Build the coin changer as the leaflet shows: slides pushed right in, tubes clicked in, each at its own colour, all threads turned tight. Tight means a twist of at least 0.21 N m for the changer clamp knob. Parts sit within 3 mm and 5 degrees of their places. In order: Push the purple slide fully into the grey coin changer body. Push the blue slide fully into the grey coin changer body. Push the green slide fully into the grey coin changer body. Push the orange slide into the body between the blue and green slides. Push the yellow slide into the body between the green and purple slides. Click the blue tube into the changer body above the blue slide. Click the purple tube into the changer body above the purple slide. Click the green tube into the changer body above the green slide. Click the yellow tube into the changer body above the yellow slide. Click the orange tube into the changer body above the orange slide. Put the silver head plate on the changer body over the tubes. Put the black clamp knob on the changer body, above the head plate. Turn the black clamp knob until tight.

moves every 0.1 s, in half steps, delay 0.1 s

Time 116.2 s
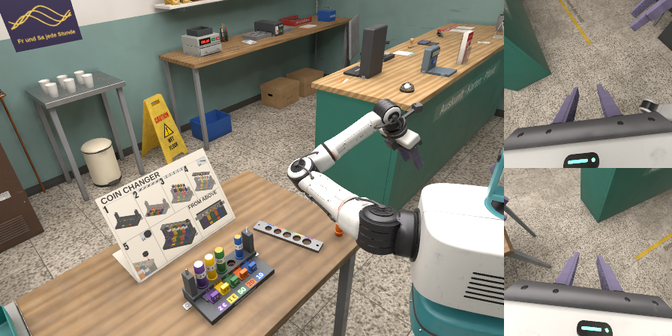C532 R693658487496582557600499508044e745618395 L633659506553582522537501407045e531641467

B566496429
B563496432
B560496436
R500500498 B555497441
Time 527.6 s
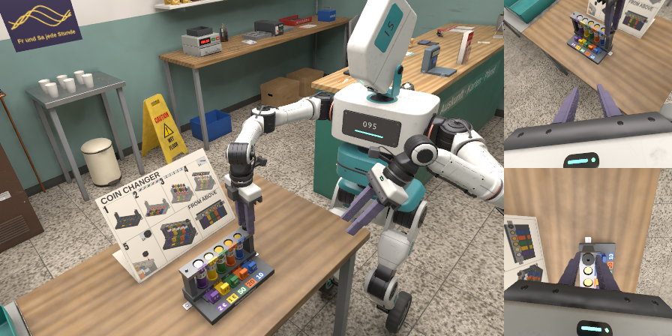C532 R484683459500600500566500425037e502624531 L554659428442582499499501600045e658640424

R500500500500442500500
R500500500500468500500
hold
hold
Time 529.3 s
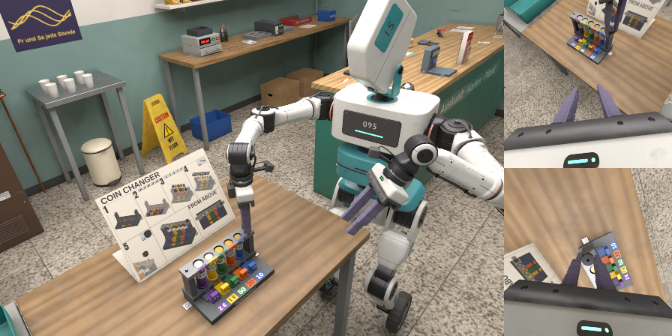C532 R484683459500600500507500400029e502624531 L554659428442582499499501600045e658640424

R498500500500604500500
R498500500500604500500
R498500500500604500500
R498500500500604500500
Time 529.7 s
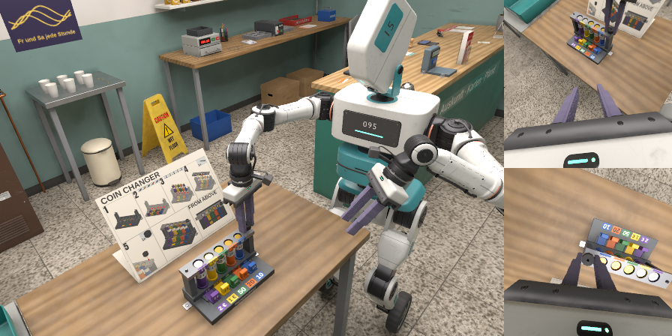C532 R484683459500600500433500425029e502623532 L554659428442582499499501600045e658640424

R498500500500604500500
R498500500500604500500
R498500500500604500500
R498500500500604500500
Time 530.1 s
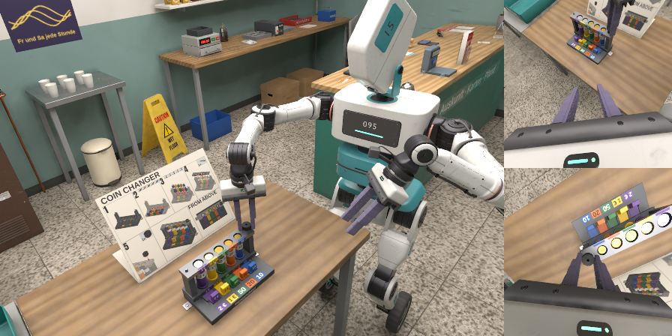C532 R484683459500600500400500495029e502623532 L554659428442582499499501600045e658640424

R498500500500604500500
R498500500500604500500
R498500500500604500500
R498498500500604500500
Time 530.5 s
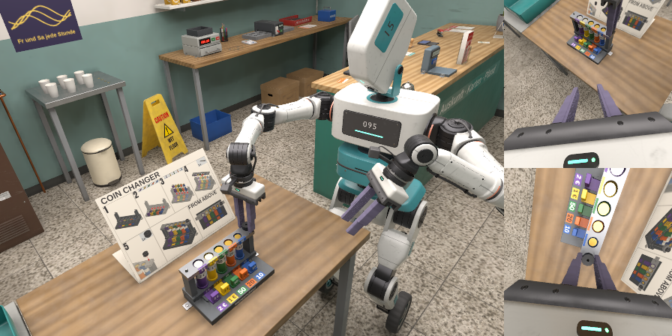C532 R484683459500600500427500568029e502622532 L554659428442582499499501600045e658640424

R498498500500604500500
R498498500500604500500
R498498500500604500500
R498498500500604500500
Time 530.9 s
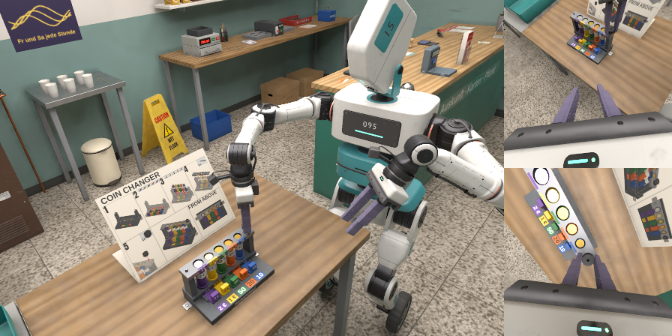C532 R484683459500600500497500600029e502622531 L554659428442582499499501600045e658640424

R498498500500604500500
R498498500500604500500
R498498500500604500500
R498498500500602500500
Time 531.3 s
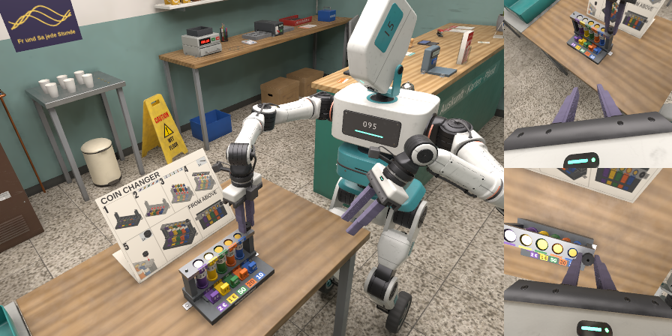C532 R484683459500600500569500572029e502622531 L554659428442582499499501600045e658640424

R498498500500582500500
R498498500500558500500
R498498500500532500500
hold
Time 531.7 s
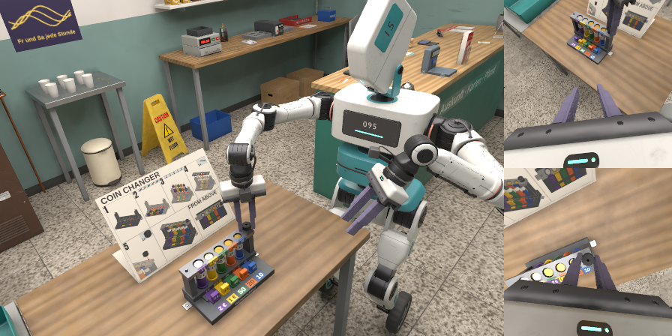C532 R484683459500600500599500516029e502621531 L554659428442582499499501600045e658640424

hold
R498498500500500500510
R498498500500500500508
hold
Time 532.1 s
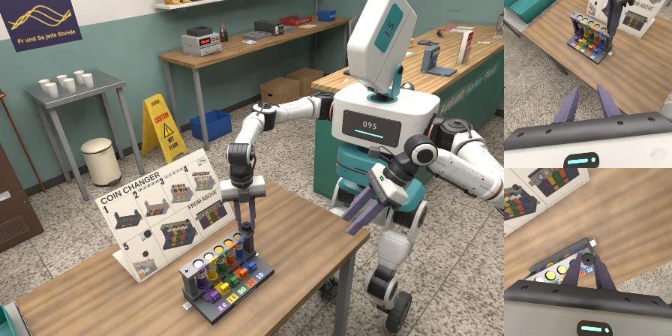C532 R484683459500600500599500514029e502621531 L554659428442582499499501600045e658640424

hold
R502500500500492500500
R502500500500466500500
R500500500500436500500
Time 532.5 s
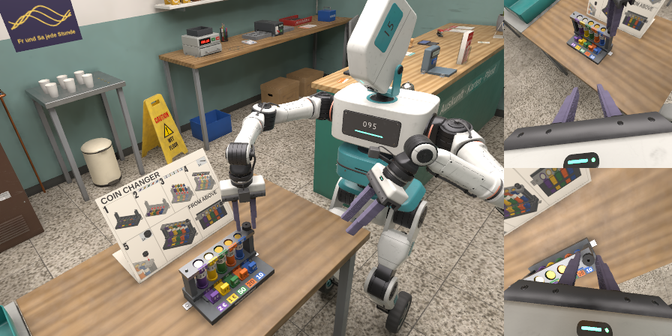C532 R484683459500600500597500525037e502621531 L554659428442582499499501600045e658640424

R500500500500414500500
R502500500500402500500
R500500500500398500500
R500502500500396500500
